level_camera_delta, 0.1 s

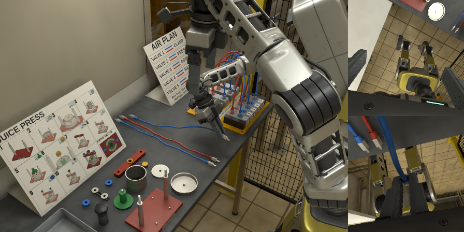R 180 842 1016, 48 81 -33, 57 0 82, 11. L 64 389 667, 0 100 0, 35 0 93, 110. Base. Camera 952, 0 60 80, 100 0 0

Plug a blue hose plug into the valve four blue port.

R523457507516500522490 L500500500 B500500500
